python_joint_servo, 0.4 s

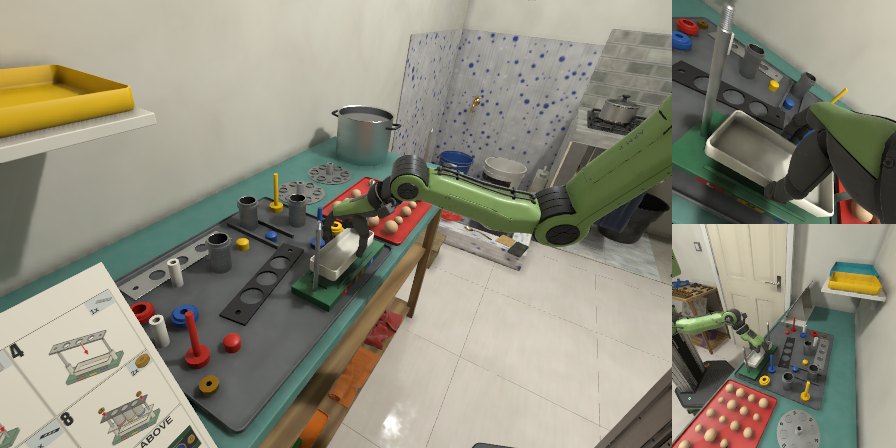R joints 15 15 88 -69 27, 574 -294 73, 3 2 -100, 90 -43 2, 61, tips 15 9 125, 23 85 125, 6 85 125, -10 43 56. Torso joints 811. Base. Camera 560 346 545, 5 -84 -55, -99 -11 7
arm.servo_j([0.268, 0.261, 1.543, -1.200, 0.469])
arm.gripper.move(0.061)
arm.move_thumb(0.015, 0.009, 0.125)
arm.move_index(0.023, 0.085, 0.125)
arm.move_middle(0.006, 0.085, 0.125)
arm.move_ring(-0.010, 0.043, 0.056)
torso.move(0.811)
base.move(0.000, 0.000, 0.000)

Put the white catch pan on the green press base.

arm.servo_j([0.265, 0.259, 1.530, -1.182, 0.468])
arm.gripper.move(0.046)
arm.move_thumb(0.016, 0.030, 0.123)
arm.move_index(0.023, 0.075, 0.125)
arm.move_middle(0.006, 0.073, 0.123)
